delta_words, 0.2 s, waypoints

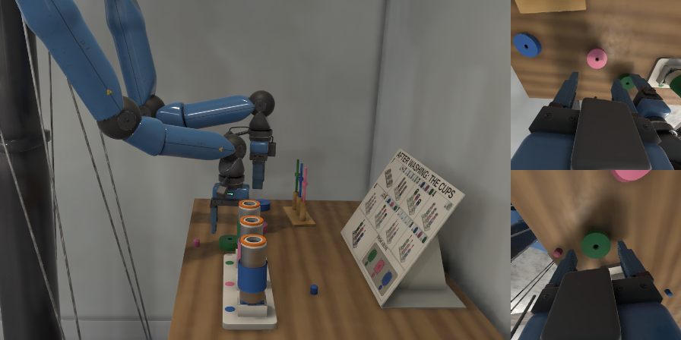R -50 534 1321, 0 100 0, 100 0 -4, 77. L 23 432 1442, 0 100 0, -8 0 -100, 64. Base. Camera 586, 1 27 96, 100 -3 0

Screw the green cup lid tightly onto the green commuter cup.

R down 15 tipaway 0 L right 0 B500500500
